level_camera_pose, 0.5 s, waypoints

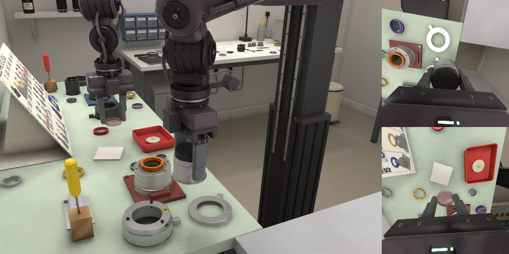R -203 339 832, 0 100 0, 92 0 40, 42. L 0 314 544, 0 100 0, 46 0 -89, 58. Base. Camera 471, 0 40 92, 100 -1 0
R449585458500600500592500540042 L500578386500600500546500411058 B500500500

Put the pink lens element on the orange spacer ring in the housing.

R472585431500600500592500540034 L500578386500600500546500411040
